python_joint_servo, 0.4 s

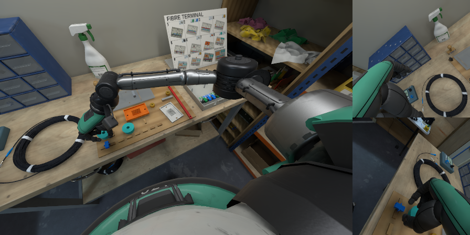R joints 78 13 -88 95 86 -54 -16, 353 168 965, -1 0 -100, -10 100 0, 12, tips 15 28 124, 15 66 125, 6 43 74, -10 40 66, -22 39 59. L joints 94 86 -42 117 89 -105 37, 361 379 1301, 0 -1 -100, -99 -16 0, 96, tips 15 12 123, 21 -106 124, 4 -106 125, -13 -107 122, -28 -104 102. Torso joints 320. Base. Head -18 52. Camera 94 -21 1365, 54 -19 -82, -30 -95 2
right.servo_j([1.366, 0.219, -1.538, 1.662, 1.494, -0.946, -0.284])
right.gripper.move(0.012)
right.move_thumb(0.015, 0.028, 0.124)
right.move_index(0.015, 0.066, 0.125)
right.move_middle(0.006, 0.043, 0.074)
right.move_ring(-0.010, 0.040, 0.066)
right.move_little(-0.022, 0.039, 0.059)
left.servo_j([1.647, 1.507, -0.732, 2.039, 1.553, -1.831, 0.639])
left.gripper.move(0.096)
left.move_thumb(0.015, 0.012, 0.123)
left.move_index(0.021, -0.106, 0.124)
left.move_middle(0.004, -0.106, 0.125)
left.move_ring(-0.013, -0.107, 0.122)
left.move_little(-0.028, -0.104, 0.102)
torso.move(0.320)
base.move(0.000, 0.000, 0.000)
head.move(-0.307, 0.906)

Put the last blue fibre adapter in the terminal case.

right.servo_j([1.357, 0.194, -1.548, 1.631, 1.505, -0.929, -0.316])
right.gripper.move(0.013)
right.move_thumb(0.014, 0.027, 0.124)
right.move_middle(0.006, 0.043, 0.075)
right.move_ring(-0.010, 0.041, 0.066)
right.move_little(-0.021, 0.039, 0.059)
left.servo_j([1.648, 1.506, -0.731, 2.036, 1.554, -1.833, 0.638])
torso.move(0.319)
